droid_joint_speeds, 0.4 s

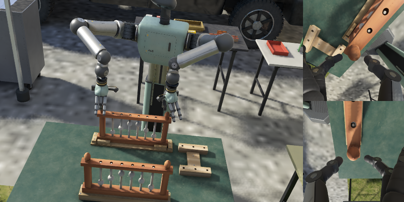R joints 112 44 -118 107 -73 11 137, 515 -252 1068, 0 0 -100, 97 24 0, 47, tips 0 -33 145, 23 100 132, 0 31 146, -23 97 134. L joints 122 27 -128 122 -58 13 -138, 446 137 1068, 0 0 -100, -73 -68 -1, 47, tips 0 33 145, 23 -98 133, 0 -32 147, -23 -98 133. Torso joints 849. Base. Camera 1975 270 2199, -81 -13 -57, -22 97 9

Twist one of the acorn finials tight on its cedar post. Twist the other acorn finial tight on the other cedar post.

[0.43, 0.15, -0.29, -0.19, -0.08, 0.30, -0.43, 0.61, 0.000, 0.000, 0.000, 0.000, 0.000, 0.000, 0.000, 0.000, 0.000, 0.000, -0.003, 0.002, 0.32, 0.49, 0.01, 0.19, -0.29, 0.22, -0.29, 0.61, 0.000, 0.000, 0.000, 0.000, -0.009, -0.008, 0.000, 0.000, 0.000, 0.000, 0.000, 0.000, -0.003, 0.000, 0.000, 0.000]
